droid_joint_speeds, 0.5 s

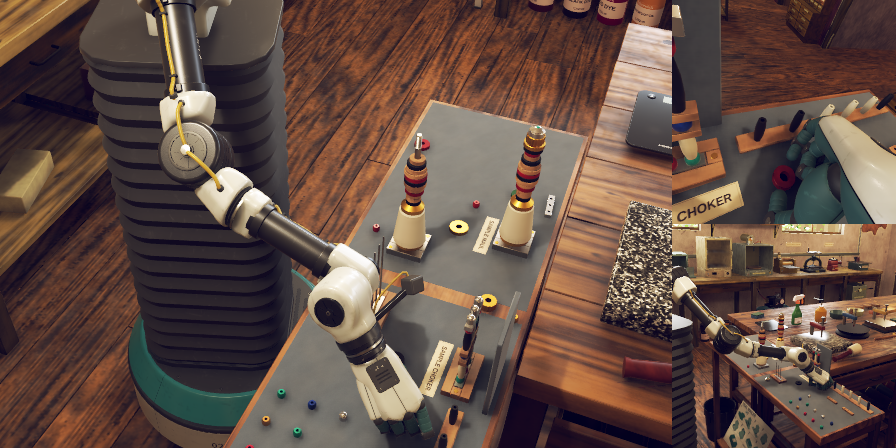R joints 9 48 55 34 -36 53, 416 -691 864, 29 15 -95, 45 -89 0, 21, tips 17 22 106, 17 72 107, 6 44 74, -10 40 66, -21 39 60. Torso joints 451. Base. Camera 332 -1408 1895, -4 74 -67, 100 6 1

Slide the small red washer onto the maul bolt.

[0.05, -0.03, -0.08, 0.00, 0.03, -0.06, 0.86, 0.000, 0.010, 0.000, 0.000, -0.014, 0.000, 0.000, 0.000, 0.000, 0.000, 0.000, 0.000, 0.000, 0.000, 0.000, 0.000, 0.000, 0.000, 0.000]
